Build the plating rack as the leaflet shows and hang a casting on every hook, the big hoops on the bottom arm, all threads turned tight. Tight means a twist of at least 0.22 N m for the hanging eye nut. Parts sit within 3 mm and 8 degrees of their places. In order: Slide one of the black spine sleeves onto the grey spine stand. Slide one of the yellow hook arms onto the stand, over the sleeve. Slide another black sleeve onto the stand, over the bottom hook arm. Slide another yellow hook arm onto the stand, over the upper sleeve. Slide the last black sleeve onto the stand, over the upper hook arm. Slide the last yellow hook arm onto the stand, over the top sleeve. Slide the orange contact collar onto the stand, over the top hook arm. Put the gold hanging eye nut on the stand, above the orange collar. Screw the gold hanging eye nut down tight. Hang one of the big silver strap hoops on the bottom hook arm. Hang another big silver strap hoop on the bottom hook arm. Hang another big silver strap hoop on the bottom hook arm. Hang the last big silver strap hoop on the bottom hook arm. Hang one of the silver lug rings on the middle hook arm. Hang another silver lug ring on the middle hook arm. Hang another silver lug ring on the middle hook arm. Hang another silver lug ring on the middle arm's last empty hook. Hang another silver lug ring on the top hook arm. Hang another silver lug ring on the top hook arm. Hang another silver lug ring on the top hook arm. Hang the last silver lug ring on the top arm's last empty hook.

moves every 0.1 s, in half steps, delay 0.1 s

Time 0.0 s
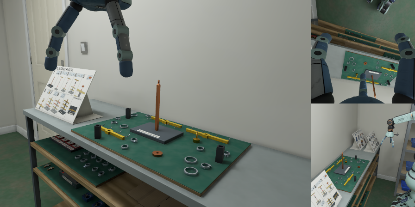C513 R479506339500600500440500580142t500418647i571541647m429541647e406418298

hold
B502501501
B506505503
B511511506
B517516509
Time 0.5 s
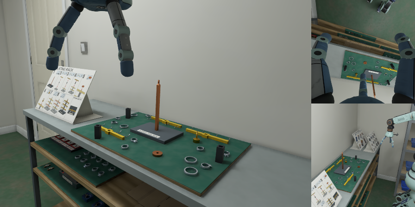C513 R479506343500600500439500579142t500418647i571541647m429541647e407418301

B522521512
B526524514
B530528516
B533531517
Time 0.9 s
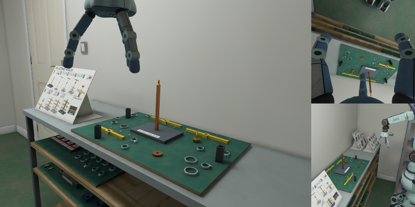C513 R479506359500600500436500577142t500418647i571541647m429541647e408418312

B536534519
B538536520
B539536521
B539536521
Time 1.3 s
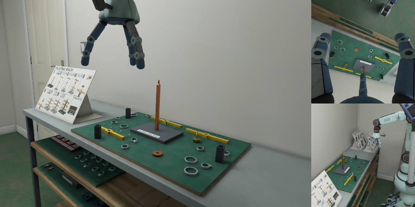C513 R479506389500600500431500573142t500418647i571541647m429541647e411418339

B539537521
B536535519
B534533518
B532529517
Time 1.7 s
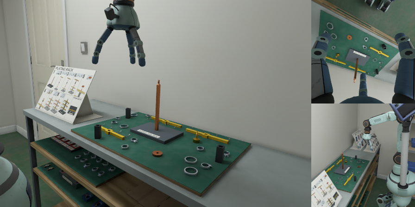C513 R477506413500600500427500569142t500418647i571541647m429541647e412418357

B528526515
B525523513
B520518511
B515513508
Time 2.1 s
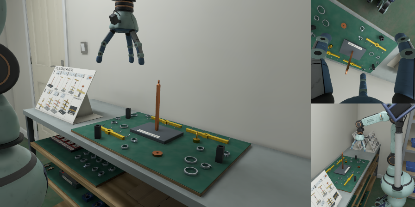C513 R474506432500600500424500565142t500418647i571541647m429541647e412418375

B509508505
hold
hold
hold
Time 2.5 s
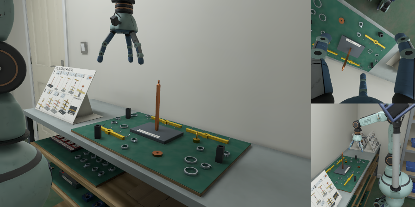C513 R473506437500600500424500564142t500418647i571541647m429541647e412418381

hold
hold
R500508513500498500500t500505500i495497500m505497500
R498518528501494502500t500512500i490494500m510494500
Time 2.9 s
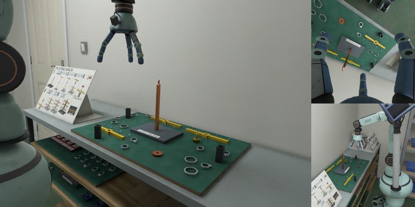C513 R474506437500600500423500564142t500418647i571541647m429541647e412418380

R497532555501490506500t500511500i490494500m510494500
R497548581503486512500t500509499i491495499m509495499
R497560601508486521500t500506500i491495500m509495500
R496566613510486526500t500505500i490495500m510495500
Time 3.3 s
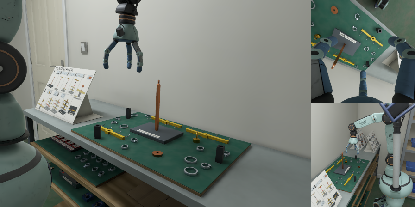C513 R472516454491600502418492557116t500433647i556533647m444533647e424422393

R496570617512486530500t500506500i490494500m510494500
R496572617513488532500t500507500i490494500m510494500
R495574615515488531500t500508500i490494500m510494500
R495578615516488530500t500508500i490494500m510494500
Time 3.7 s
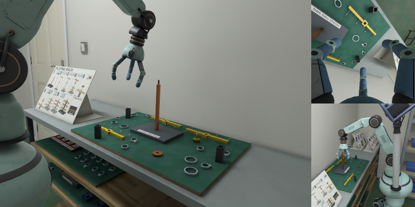C513 R471532480468595507417469547092t500441647i544526647m456526647e441435415

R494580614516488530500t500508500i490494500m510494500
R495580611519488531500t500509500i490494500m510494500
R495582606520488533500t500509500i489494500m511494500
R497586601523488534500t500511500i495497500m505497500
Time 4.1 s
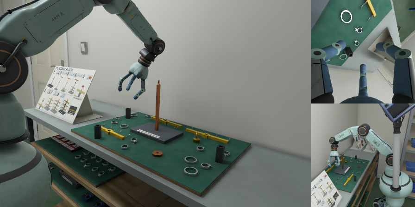C513 R469549505446583513423445533066t500452647i533519647m467519647e454460435

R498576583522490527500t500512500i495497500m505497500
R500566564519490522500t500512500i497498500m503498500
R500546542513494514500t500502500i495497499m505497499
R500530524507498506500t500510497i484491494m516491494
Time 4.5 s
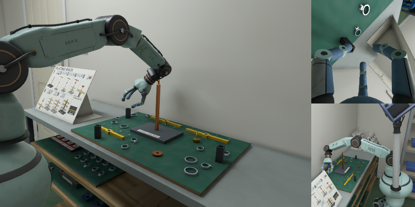C513 R468564519432571517431430520049t500465647i527516647m473516647e461486444

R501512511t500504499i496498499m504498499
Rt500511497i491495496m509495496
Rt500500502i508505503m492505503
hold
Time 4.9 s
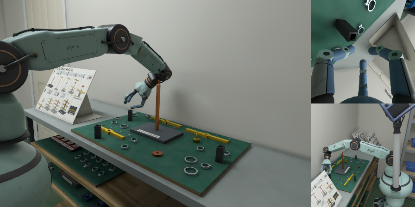C513 R468565521432571518432429519031t500473645i519511644m481511644e461489445

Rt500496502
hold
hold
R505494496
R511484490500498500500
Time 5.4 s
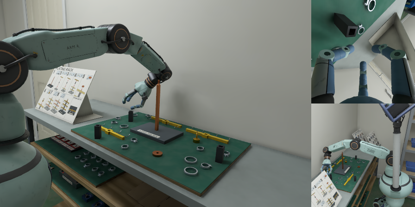C513 R468565521432571518432429519046t500469647i527515647m473515647e461489445

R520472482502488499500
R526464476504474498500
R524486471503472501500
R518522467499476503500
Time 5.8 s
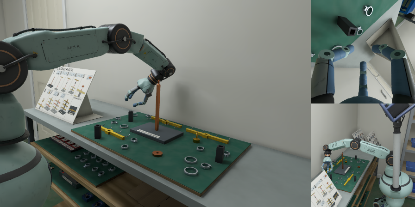C513 R472559517431571513430430511046t500469647i527516647m473516647e463490444

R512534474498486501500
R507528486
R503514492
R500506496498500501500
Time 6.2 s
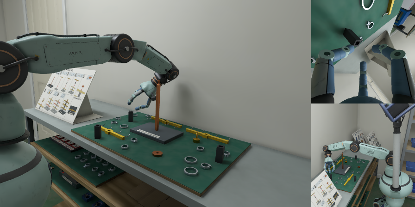C513 R475564511430571505429429504046t500469647i527516647m473516647e465497444

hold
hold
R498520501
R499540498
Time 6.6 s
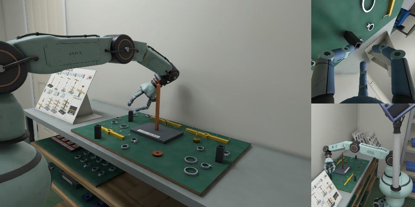C513 R475565511429571504430429504046t500469647i527516647m473516647e465497444

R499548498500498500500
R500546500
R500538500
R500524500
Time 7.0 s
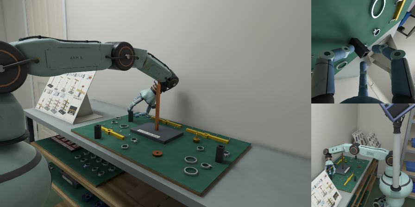C513 R475575510429571504430429504046t500469647i527516647m473516647e466505445

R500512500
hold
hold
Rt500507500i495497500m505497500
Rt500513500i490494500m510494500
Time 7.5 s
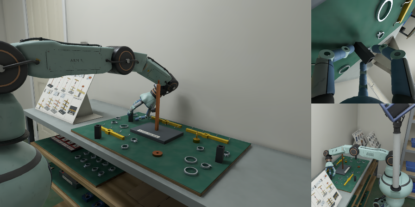C513 R475578510429571504430429504046t500469647i527516647m473516647e466507445

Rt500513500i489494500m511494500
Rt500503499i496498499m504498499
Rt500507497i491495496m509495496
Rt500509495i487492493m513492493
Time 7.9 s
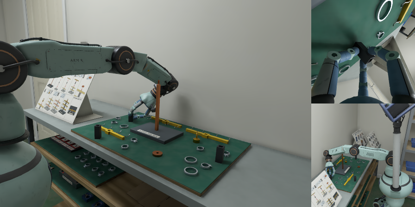C513 R475578511429571504429429504025t500481646i518511647m482511647e466507445

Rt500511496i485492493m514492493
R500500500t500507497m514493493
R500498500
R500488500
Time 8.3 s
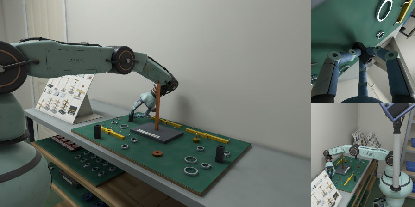C513 R475578510429571504429429504018t500486644i517508646m484508645e466507445

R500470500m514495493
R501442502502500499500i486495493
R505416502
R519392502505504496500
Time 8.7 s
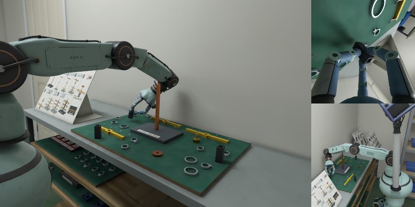C513 R475568511430571504429429503017t500486644i516508646m484507645e465498444

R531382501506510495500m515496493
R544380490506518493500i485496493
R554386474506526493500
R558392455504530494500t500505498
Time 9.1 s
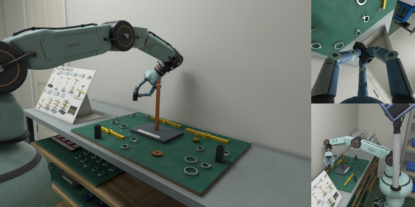C513 R482546511433574512427432506017t500486644i516508646m484508645e466484440

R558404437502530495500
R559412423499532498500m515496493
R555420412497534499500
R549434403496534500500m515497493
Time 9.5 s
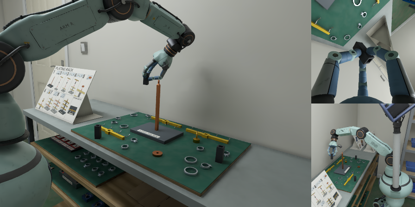C513 R495524498441575529428435523017t500486644i516508646m484508645e466462425

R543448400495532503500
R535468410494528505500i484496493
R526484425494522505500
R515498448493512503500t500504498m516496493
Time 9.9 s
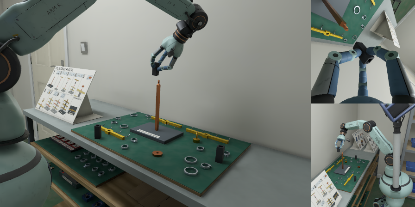C513 R505512475449575541438434544017t500487644i516508646m484508645e463445408

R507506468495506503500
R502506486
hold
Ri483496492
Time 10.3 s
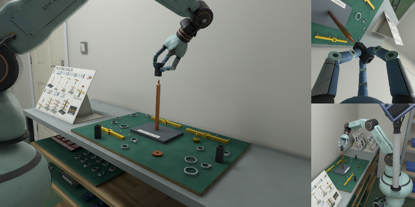C513 R507513469450576542442435548017t500487644i516508646m484508646e462444406

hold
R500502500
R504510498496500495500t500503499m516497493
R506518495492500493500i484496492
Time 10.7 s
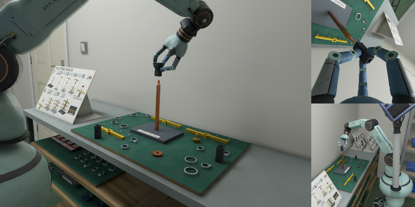C513 R507514469450576541441435549017t500487644i516509646m484508646e462444406

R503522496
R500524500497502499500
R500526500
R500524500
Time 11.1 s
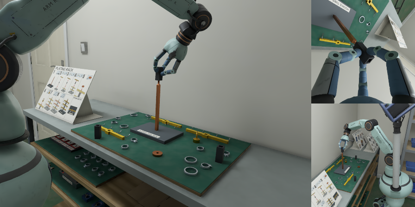C513 R508519468453579539440439551017t500487644i516509646m484509646e463445407

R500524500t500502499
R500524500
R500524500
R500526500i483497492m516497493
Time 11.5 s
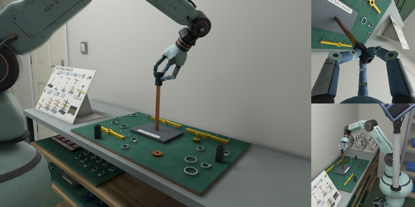C513 R508523468452579539440439551017t500487644i516508646m484509646e464446407

R500536500
R500552500
R500570500
R502582499
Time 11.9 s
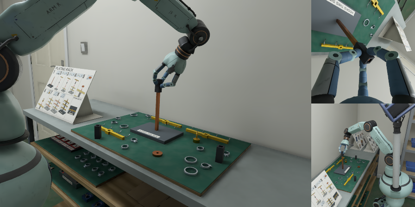C513 R508532468452579539440439551017t500487644i516509646m484509646e466448408

R502590499
R502590499
R501588497t500501500m517497492
R501582497
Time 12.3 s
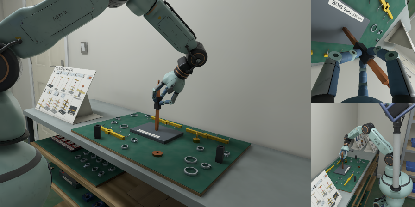C513 R508554468452579539440439551017t500487644i516509646m484509646e473458412

R502572499
R502560499
R500548500
R500538500t500500499
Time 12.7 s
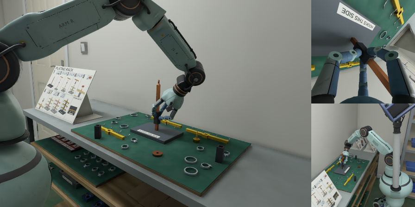C513 R508567468452579539440439551017t500487644i516509646m484509646e476464414

R502524499t500499500
R502514499i483497492
R502506499
hold
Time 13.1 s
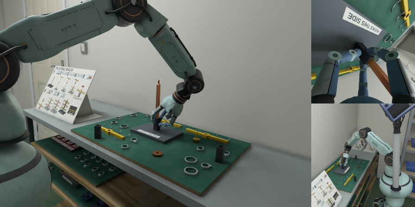C513 R508573468452579539440439551018t500486644i516509646m484509646e478468415

hold
Ri488496494m512496494
Ri495499498m505499498
Rt500499500i501501500m499501500
R499500498t500497500i502502500m497502500
Rt500494500i504502500m496503500
Rt500489501i508505500m492505500
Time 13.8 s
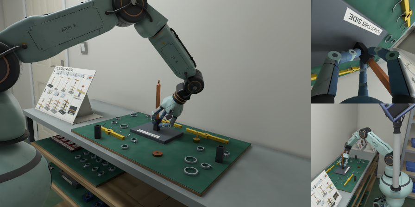C513 R508574468453579539440439551022t500485644i518510646m482510646e478468415

Rt500489502i506504501
Rt500492502m496502501
R502498499t500496501
R508488494
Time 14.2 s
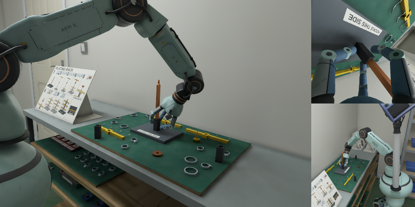C513 R508574468453579539440439551040t500473646i525515647m475515646e478468415

R516474488
R528458480496506502500
R537448476487518506500
R545452479473538513500t500499501
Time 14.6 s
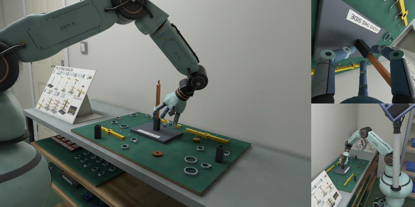C513 R512566465453580539442440555041t500472646i525515647m475515647e478465411

R546464485461558521500
R540476490454572524500t500499500
R537482494451578523500
R536486496452582521500
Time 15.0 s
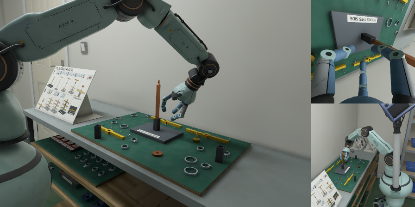C513 R521560462457583535477452585042t500471647i525515647m475515647e478464410

R534492497454582520500
R532494498456582519500
R532496498458584518500
R533498500459588517500
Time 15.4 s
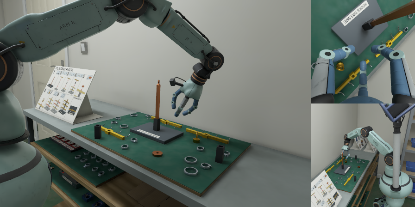C513 R530557461465589529547490588042t500471647i525515647m475515647e479466411

R533500500460590514500
R533502500462590514500
R531504501464588513500
R529506501465590510500
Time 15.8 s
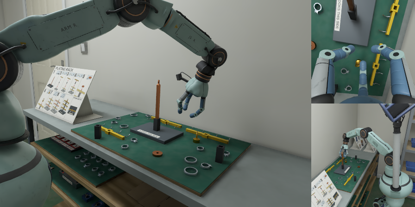C513 R536557460471593524588516545042t500471647i525515647m475515647e480469412

R528506502466592507500
R525510501469592506500
R525512501473592504500
R525512501473596504500
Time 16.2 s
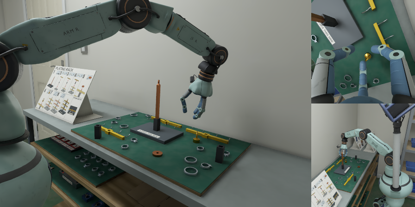C513 R543559460479596517593525474042t500471647i525515647m475515647e481473414

R525514501475596503500
R523518502477596502500
R520518504479594499500
R517518503481594498500
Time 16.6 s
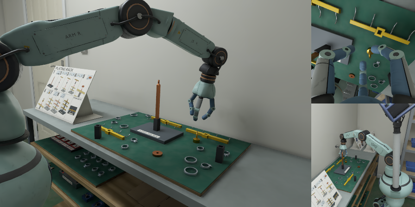C513 R549562460487598511550516415042t500471647i525515647m475515647e482477416

R517518503483596497500
R517522503484594494500
R517526503486592493500
R515526504490580494500
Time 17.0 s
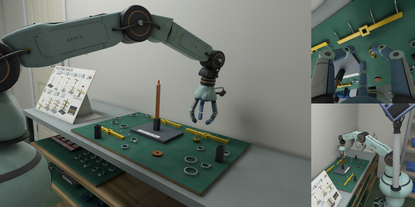C513 R553567461495600504480503402042t500471647i525515647m475515647e482481418

R515528504493564494500
R512528503496542495500
R510524502498524496500
R505512502
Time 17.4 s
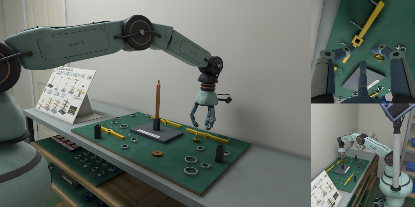C513 R556573461499600500437500422042t500471647i525515647m475515647e483487420

hold
hold
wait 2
Rt500491501i497498501m503498501
hold
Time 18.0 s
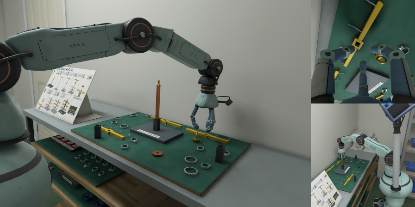C513 R557574462500600500434500425042t500470647i525515647m475515647e484488420

Rt500492501i497498501m503498501
Rt500492500i497498501m503498501
Rt500493500i497498501m503498501
Rt500493499m503498500
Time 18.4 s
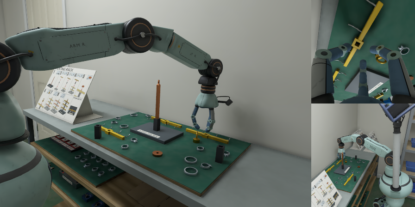C513 R557574462500600500434500425044t500460648i522513648m478513648e484488420

Rt500494499i497498500m503498500
Ri497498500m503498500
Ri497498501m503498501
Ri497498500m503498500
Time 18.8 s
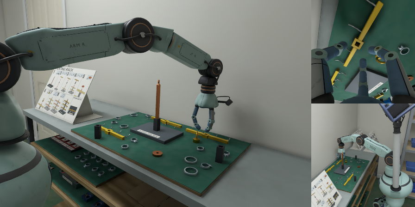C513 R557574462500600500434500425045t500452647i518511649m481510649e484488420

Ri496497499m504498499
Ri495497499m505497499
R500502500i495497499m505498499
R501516497i495497499m505498499
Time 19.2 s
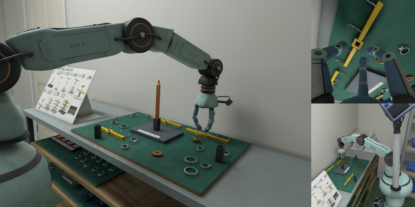C513 R557574462500600500434500425038t500451647i514508649m485508649e484488420

R500530496i494497498m505497499
R500536496m505497498
R501536497502498499500m503498499
R499530498
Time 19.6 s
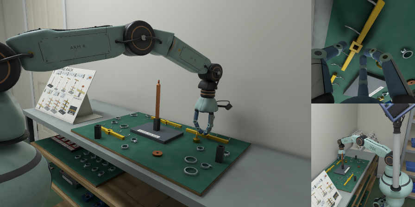C513 R557580461500600500434500425029t500452646i508505647m491505647e484491420

R500518500
hold
Rm501499500
Ri499499499m502499499
